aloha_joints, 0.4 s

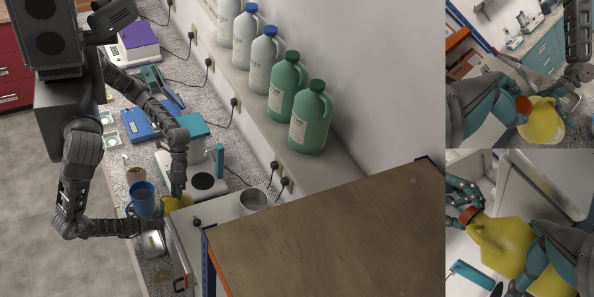R joints -24 8 -31 68 38 53 57, 326 -100 123, 77 63 -7, 64 -77 1, 96, tips 15 -33 109, 21 127 109, 4 127 111, -12 128 107. L joints 34 18 -71 101 -123 64 148, 330 -107 260, 0 0 -100, 16 99 0, 37, tips 14 -20 124, 24 -72 125, 5 -72 125, -11 -43 56. Torso joints 709. Base. Camera 210 -1379 1813, 16 68 -72, 98 -21 2
[0.600, 0.310, -1.234, 1.757, -2.146, 1.108, 2.580, 0.39, 0.014, -0.020, 0.124, 0.024, -0.072, 0.125, 0.005, -0.072, 0.125, -0.011, -0.043, 0.056, -0.412, 0.148, -0.541, 1.189, 0.665, 0.921, 1.001, 1.00, 0.015, -0.033, 0.109, 0.021, 0.127, 0.109, 0.004, 0.127, 0.111, -0.012, 0.128, 0.107, 0.709, 0.000, 0.000, 0.000]

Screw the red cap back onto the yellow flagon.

[0.605, 0.308, -1.230, 1.755, -2.141, 1.113, 2.578, 0.23, 0.021, -0.071, 0.100, 0.020, -0.042, 0.114, 0.005, -0.046, 0.114, -0.010, -0.043, 0.056, -0.413, 0.149, -0.541, 1.190, 0.665, 0.920, 1.001, 1.00, 0.015, -0.033, 0.109, 0.021, 0.127, 0.109, 0.004, 0.128, 0.111, -0.012, 0.129, 0.106, 0.709, 0.000, 0.000, 0.000]
